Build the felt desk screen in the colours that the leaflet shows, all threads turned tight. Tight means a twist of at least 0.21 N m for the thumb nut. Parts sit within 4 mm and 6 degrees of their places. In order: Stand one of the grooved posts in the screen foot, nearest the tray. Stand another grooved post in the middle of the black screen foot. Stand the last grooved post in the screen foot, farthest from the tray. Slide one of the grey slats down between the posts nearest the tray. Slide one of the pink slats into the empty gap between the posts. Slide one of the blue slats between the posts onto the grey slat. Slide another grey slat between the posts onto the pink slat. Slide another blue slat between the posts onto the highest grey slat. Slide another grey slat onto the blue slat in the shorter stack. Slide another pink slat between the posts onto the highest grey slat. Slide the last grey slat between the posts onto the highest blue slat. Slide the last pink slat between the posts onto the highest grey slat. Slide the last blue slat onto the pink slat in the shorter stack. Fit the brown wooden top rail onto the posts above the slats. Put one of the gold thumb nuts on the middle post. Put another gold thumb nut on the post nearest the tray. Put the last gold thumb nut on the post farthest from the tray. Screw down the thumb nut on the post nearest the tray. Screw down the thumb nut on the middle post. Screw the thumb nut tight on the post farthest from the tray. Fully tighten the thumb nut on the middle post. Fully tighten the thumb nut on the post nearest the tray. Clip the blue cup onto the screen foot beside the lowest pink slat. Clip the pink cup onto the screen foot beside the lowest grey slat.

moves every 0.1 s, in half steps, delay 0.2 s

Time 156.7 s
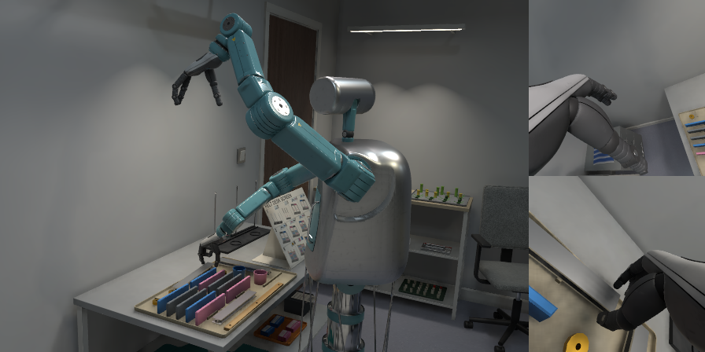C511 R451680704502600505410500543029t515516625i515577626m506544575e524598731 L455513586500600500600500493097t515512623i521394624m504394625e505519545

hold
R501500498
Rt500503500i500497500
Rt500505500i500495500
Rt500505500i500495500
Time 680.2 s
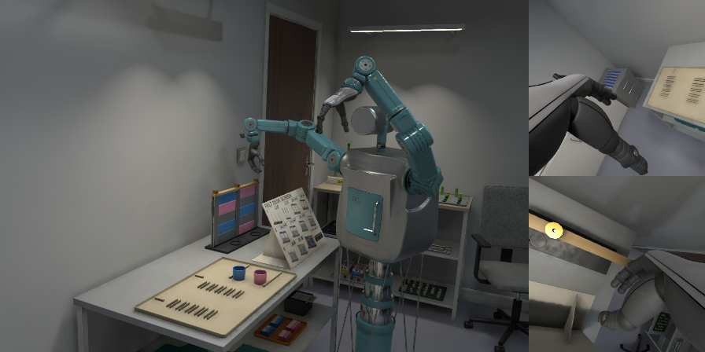C511 R499601831560567457453574549043t514518624i521576626m504575625e554557842 L558533634500600500584500554097t515512623i521394624m504394625e623538627

R497504473459412526500
R493502471462414529500e488546505
R490502471466416534500e487548504
R486500470469418537500
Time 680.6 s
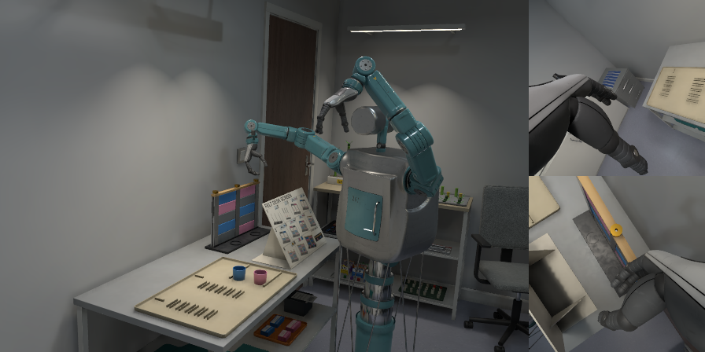C511 R499602826569570481428566479043t514518624i521576626m504575625e552567844 L558533634500600500584500554097t515512623i521394624m504394625e623538627

R483498470470422538500
R482496468473426538500
R480494469476430539500
R479492468478434539500
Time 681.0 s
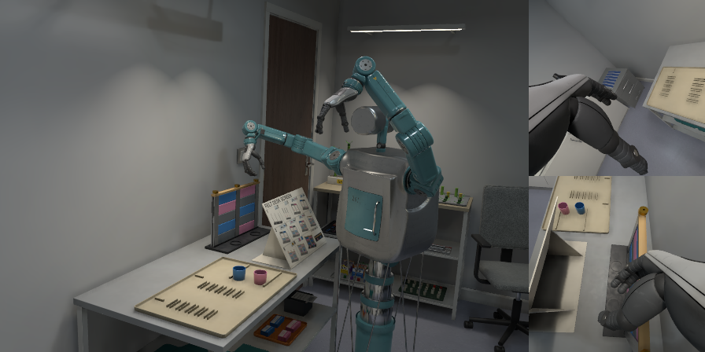C511 R495602820552585501441537428043t514518624i521576626m504575625e549573844 L558533634500600500584500554097t515512623i521394624m504394625e623538627

R479490468481440536500
R480488469483446535500
R481488474484452533500
R483488475487460531500
